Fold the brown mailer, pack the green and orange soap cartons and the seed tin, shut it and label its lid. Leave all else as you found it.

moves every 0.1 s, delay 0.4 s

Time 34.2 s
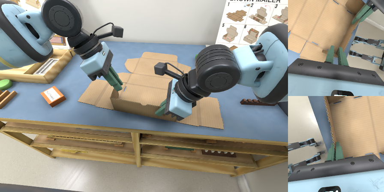C548 R510587308459590513521496598003e606521280 L478574327542590492515485402014e391541293

L488505535486471502497
L488505536486471502500
R500499500 L487506536487471503495
R500494500 L486507535487472502500
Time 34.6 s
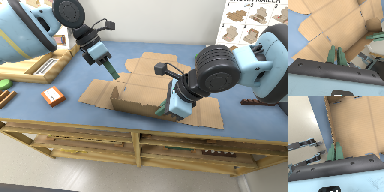C548 R510587308459590513521496598003e606521280 L473577343542590491554467423009e395541296

R500487500 L483510533487475499500
R500480500 L475521523490485493500
R500477500 L472530513495494488500
R500478500 L480533505498499490500
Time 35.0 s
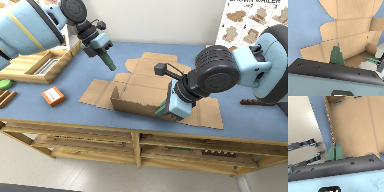C548 R510587308459590513521496598003e606521280 L468579357543590490579458456000e401540299

R499481499 L496528501e497514497
R501490499 L510516498
L516505497
R500499500 L518500496
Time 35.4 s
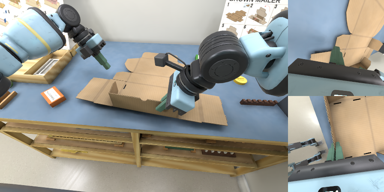C548 R511579308459590513521496598003e606517278 L457590367555583488581444484000e404548300

L517500496
L510500498
hold
hold
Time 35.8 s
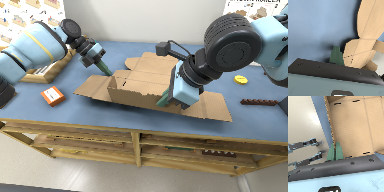C548 R511574308459590513521496598003e606516278 L461595366556582487580442483000e405550300

R499511500e498502502 L502498499
R500522500e497507504 L504496499
R500525501e498512505 L506494499500500502500
R500524501e498513505 L508492498501500504500
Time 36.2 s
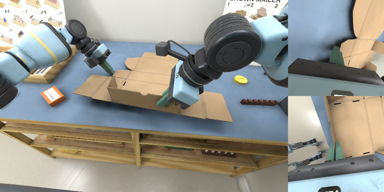C548 R511574308459591513522496598003e606516278 L465595365556582487580443483000e406550300

R499518501e497507504 L514485496502500510500
R499511500500499500500 L520480495503500515500
R500504500 L528481494504500518500
L531489493504500519500
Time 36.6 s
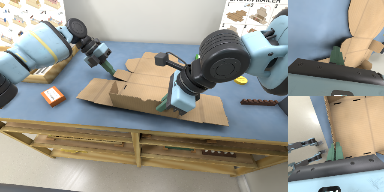C548 R511583308460591512522496598003e606520279 L466593365554583488581444483000e406548301

L532497494504500519500e535480507
L529505494504500518500
L526512495503500516500
L523517496503500514500
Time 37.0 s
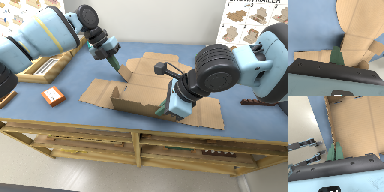C548 R510587308459590513522496598003e606521280 L474587363538592492590461481000e412541303

L516519497502500509500
L510518498501500504500
L504511499
L500502500
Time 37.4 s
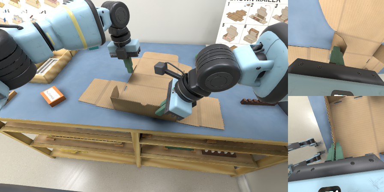C548 R510587308459590513522496598003e606521280 L486588361512599497597487479000e427535305

L492488502500500501500
L484478504
L478474505501500502500
L476476504501500502510e486484498
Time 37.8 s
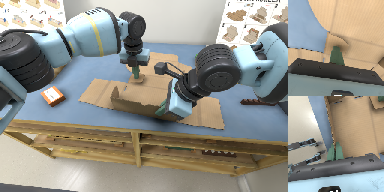C548 R510587308459590513521496598003e606521279 L492595359503600499598496479000e434537306

L479474504e489483498
L485474504500500501534
L496481509
L505490514
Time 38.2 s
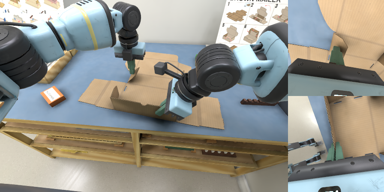C548 R510587308459590513521496598003e606521280 L484586361501600499598499479000e429532305

L506502510
L503510504
L500520501
L500527500500500500490
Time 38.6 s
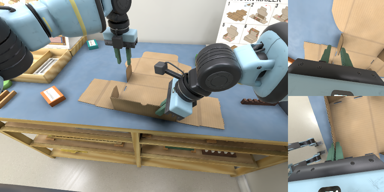C548 R510586308459590513521496598003e606521280 L480576364500600500598500479034e433528305

L501527500
L502520499
L502511499
hold
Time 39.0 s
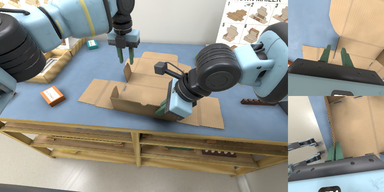C548 R510586308459590513521496598003e606521280 L481582366500600500598500479032e434532305

hold
hold
L501500500500500500497
L502500500
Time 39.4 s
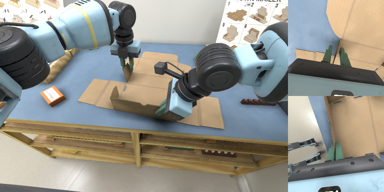C548 R510586308459590513521496598003e606521279 L482589366500600499598500479024e433535306

L501500500500500500497
hold
L500500500500500500497
hold
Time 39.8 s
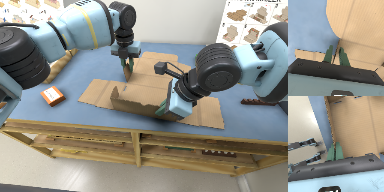C548 R510586308459590513521496598003e606521279 L482589366500600500598500479021e434535306

L500500500500500500497
hold
L500500500500500500497
hold
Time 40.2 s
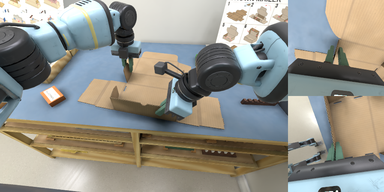C548 R510586308459590513521496598003e606521279 L482589366500600500598500479015e434535306

L500500500500500500497
hold
L498500501500499500500
hold
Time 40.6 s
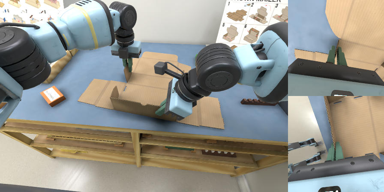C548 R510586308459590513521496598003e606521279 L482589366500600500598500479008e434535306

hold
L498496498505500500500e486493499
L497492494510500499500e470489497
L495488489515499497500e457486494
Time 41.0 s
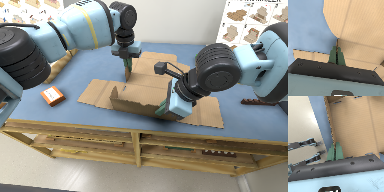C548 R510586308459590513520496598003e606521279 L482589366501600499598499479003e434535306

L495489484517500497500
L496491480518500496500
L496494477518501496500
L496498474519501496500
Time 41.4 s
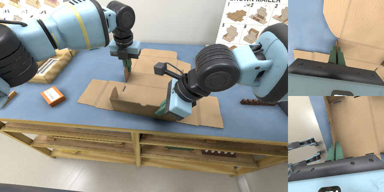C548 R510587307458590511519497598003e606521280 L481587363503599513598500480003e422532304

L497502473519501496500
L497506475517501496500
L497508477516502496500
L498511480514502497500
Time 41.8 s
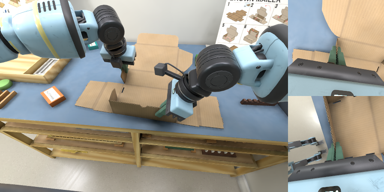C548 R510587306458590509518498598003e606522280 L479583357507592538598500480003e409529301

L499514484511501498500e490508496
L500516489507501499500e496509499
L500518493504501499500e498512500
L500521495e500512501
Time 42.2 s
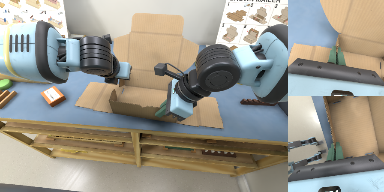C548 R510587307458590510518498598003e606522280 L478585347513576564598500480003e395532295

L500519499
L500516501498501501500
hold
L500510503502501500500
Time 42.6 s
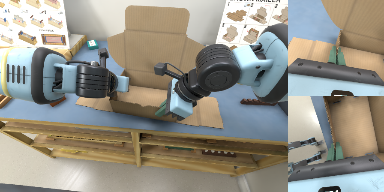C548 R510587307458590511519497598003e606522280 L477588344515569571598499480003e394535295

L501507504506501499500
L500507503506501499500
L500508502
hold
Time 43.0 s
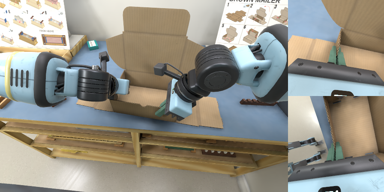C548 R510587308459590511519497598003e606522280 L477590344515568571598499480003e394536295

hold
R500500503502502499519
hold
hold
hold
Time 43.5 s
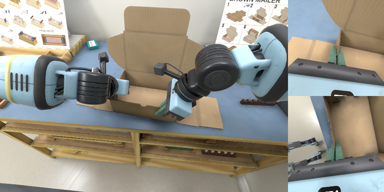C548 R510587307458590510519498598003e606522280 L478590344516566573598499479003e393537295

R500493501
R500480501
R504469500
R511463499
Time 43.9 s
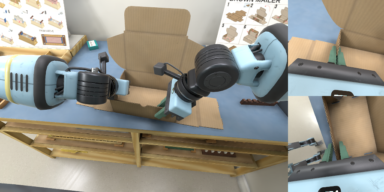C548 R510587308459591512521496598022e606521280 L478590344516566573598499479003e393537295

R518470499497505501496e515489484
R524486501492514503500e518495483
R529499504489521504493
R533502506487525504500
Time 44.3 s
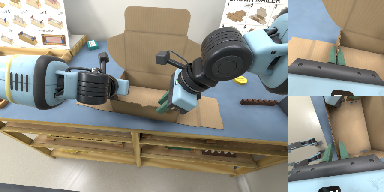C548 R512577308459591513521496598022e607518278 L478590344516566574598499479003e394537295

R535502505485527504497
R535502505485528504500
R535502505486528504500e520504478
R535502505486528504500e518503478
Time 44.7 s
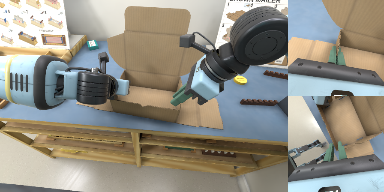C548 R523572308458590512543508590015e615516271 L478590344516566574598499479003e393537295

R535502506486528504496e518506478
R536502506486528505500e516506478
R535501506486527505500 L499509501502500499500
R535501505485527504500 L499509501501500497500
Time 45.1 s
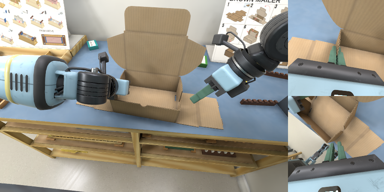C548 R540572311457590510577531556012e626520260 L478590344516566574598499479003e393537295

R537503505486526505495 L498509502501500494500
R539507503488524507500 L498509502501500491500
R538511500492517508500 L497509501500499490500
R534514498497508510500 L497509501499499489500
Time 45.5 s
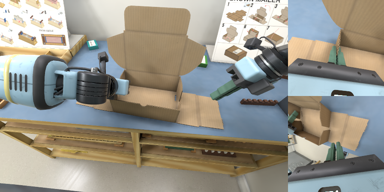C548 R555573313455589509589544512005e632522251 L477589344517566573598498479003e393537295

R522514497501502508500 L497509501499500488500e486511490
R507509499 L498509501500500489500e487509491
R493505502 L498509501500499491500e490510493
R485504504 L499509501500499494500
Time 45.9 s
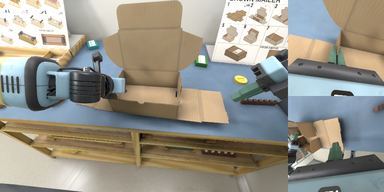C548 R571577313446584511582555484000e639530240 L477589344526565572597484480003e387540291

R480503505e494493514 L500509501501499496500
R477501506e493492516
R481500505e494494513
R490500503
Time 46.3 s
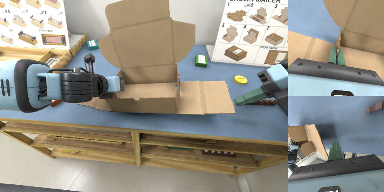C548 R570579313444582512580557484000e639532239 L476589344533563570594472480003e383541288

hold
hold
hold
hold
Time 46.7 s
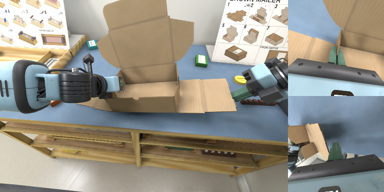C548 R563580314444582512581557484000e637529244 L476589344534562570594471480003e383541288

hold
R501501502
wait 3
R498500501 L501508501502499502500
R496498502 L502508500502499505500
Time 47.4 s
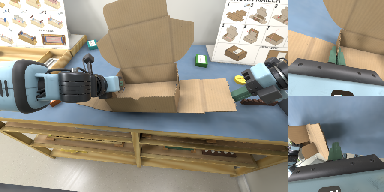C548 R563580315444582512581557484000e637529244 L476589344534562570594471480003e383541288

R494497502 L503508500503499508500
R492496502 L503509500504499510500
R491494502 L503509500504499511500
R488491503499500498500 L503509500504499511500
R483486504498500494500 L502509500503499510500
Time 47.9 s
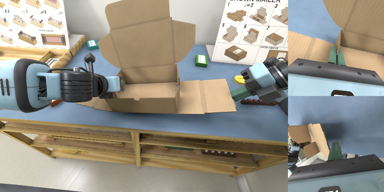C548 R562579315444582512581557484000e637528245 L476589344531564571595477480003e385540290

R478482505498500490515 L502509500503499508500
R475481506497500487500e475469527 Le510500505
R475482505497500485532e470466528 L500510501502500503500
R478486505497500484500e468470527
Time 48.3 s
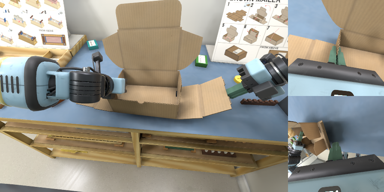C548 R557576316446584511582555484000e634525250 L477589344520565573598493479003e391538294

R480490505496500485519e468476525
R481493505497500487500e469482523
R482496505499500488504e471486520
R482504508505501490500e477494517
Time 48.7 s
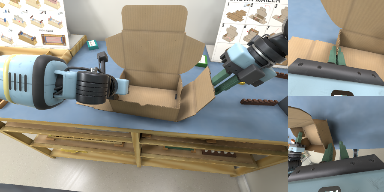C548 R549569317461592508590540482029e625515259 L478589344516566574598498480003e393536295

R480511512513502492500e482498514
R483515513516503492500
R487516513517503493500
R491517513516502496500e492503507
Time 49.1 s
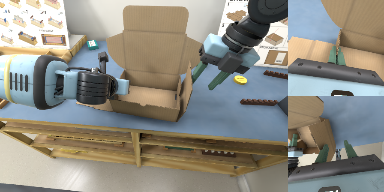C548 R540566320484598506597517481050e609506270 L478590344516566574598499479003e394536295

R494517512515502500503e501512506
R496517512516503507500e511517501
R496515511516503512482
R495510507510502512500
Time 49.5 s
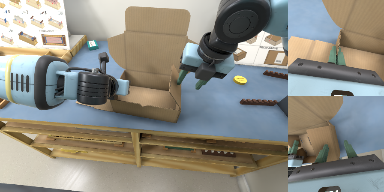C548 R533571325494595530597512481050e604505274 L478590344516565574598500479003e394536295

R493504505504501508486
R495508504499501496500
R496513503496501484506
R496518502495500480500
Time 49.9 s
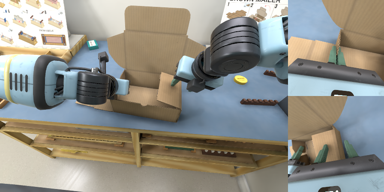C548 R530576328485585550594528482046e609511274 L477589344516565574598500479003e393536295

R496522502495500482500e463492518
R499525501496500487500
R502525501498500491491
R504526500498500495500 L500509501
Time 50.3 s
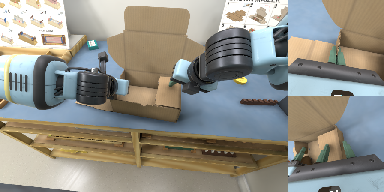C548 R528579329493586550596518481044e600509279 L477589344516565574598500479003e393536295

R506529500498500498490
R507529499497500499490
R509528499496500499490
R511526498495500498490 L500509501
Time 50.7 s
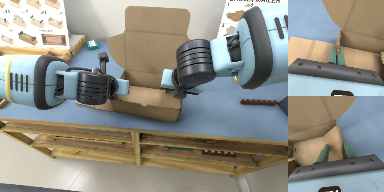C548 R527585330508587549598502481041e592509283 L478590345516565574598500479003e394536296

R513525498495500498490
R513523498495501498490
R513522498495501497490
R513520498495501496490
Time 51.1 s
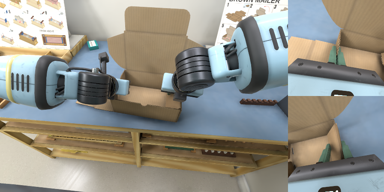C548 R528587330507586550598503481032e594510283 L478590345516565574598500479003e394537296

R512519498495501496490
R512517498495501497490
R512516498495501497490
R511515498496501497490
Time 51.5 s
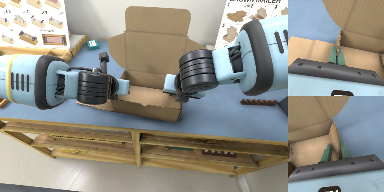C548 R529588329506586550598504482026e595511283 L478590344516566574598499479003e394536296

R511515498496501497490
R510515498496501497490
R510514498496501497490
R510514499496501497490
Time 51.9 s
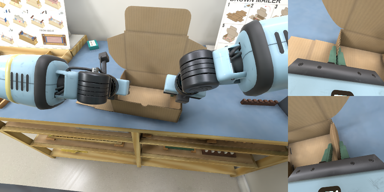C548 R530588329506587549598503482023e596511283 L478590344516566573598499479003e394536295

R509513499496501498491
R509513499497501498491
R509511499497501498491
R508511499497501498492
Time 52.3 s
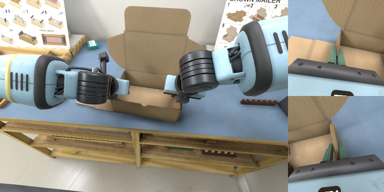C548 R530589329507587549598502481018e595511283 L478590344516566573598499479003e394536295

R508510499497501498492
R508510499497500498492e498501501
R507510499
hold
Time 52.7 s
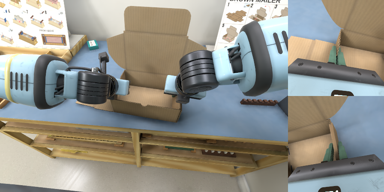C548 R530589329507587548598502481016e595511283 L478590344516566573598499479003e394536295

hold
hold
R506508499
R506506499
